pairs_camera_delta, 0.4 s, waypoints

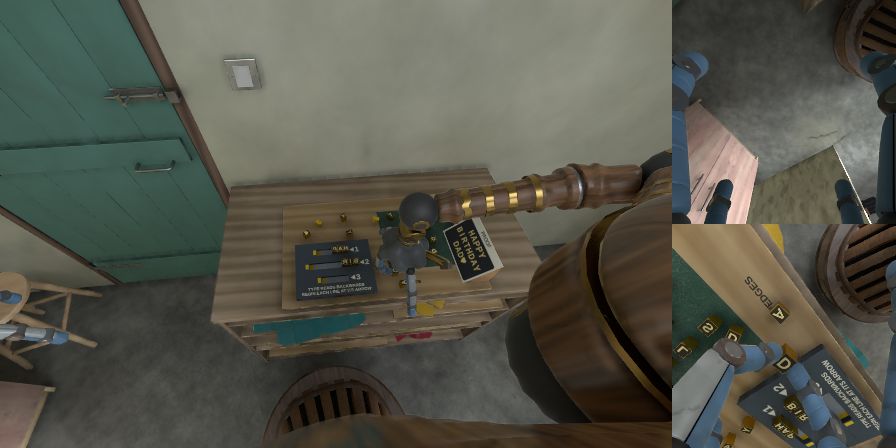R 175 134 822, 0 57 82, -98 17 -12, 14, tips 0 -16 179, 130 0 170, 0 17 180, -130 0 169. L -625 237 501, 0 57 82, 96 -23 16, 195, tips 0 110 179, 110 0 179, 0 -110 179, -110 0 179. Base. Head -16 55. Camera 847, 0 -57 -82

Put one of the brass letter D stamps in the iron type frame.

R: position x=-99 y=+1 z=+3 rotation rx=-0.2 ry=+2.2 rz=+3.2 grip=-13 thumb thumb_x=+0 thumb_y=+5 thumb_z=-3 index index_x=+0 index_y=+0 index_z=+0 middle middle_x=+0 middle_y=-7 middle_z=-4 ring ring_x=+0 ring_y=+0 ring_z=+0 | L: position x=+0 y=+0 z=+0 rotation rx=+0.1 ry=+0.0 rz=+0.0 | base forward=+0 left=+0 turn_left=+0.0 | head pan=+0.1 tilt=+0.0
